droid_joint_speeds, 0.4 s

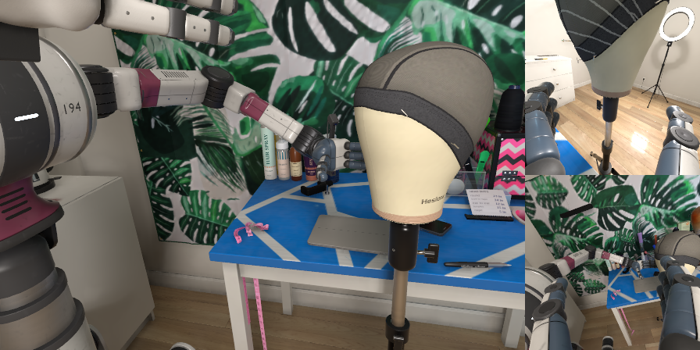R joints 144 56 47 113 26 -46 4, 460 -80 536, -3 100 -7, 98 1 -21, 126, tips 0 -75 145, 23 74 147, 0 74 147, -23 74 147. L joints 88 68 65 80 29 -49 -40, 631 334 241, 58 -81 -5, -81 -58 0, 126, tips 0 86 139, 23 -84 141, 0 -84 141, -23 -84 141. Torso joints 213. Camera 637 -337 475, -29 89 -34, 96 28 -9

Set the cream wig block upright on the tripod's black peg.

done
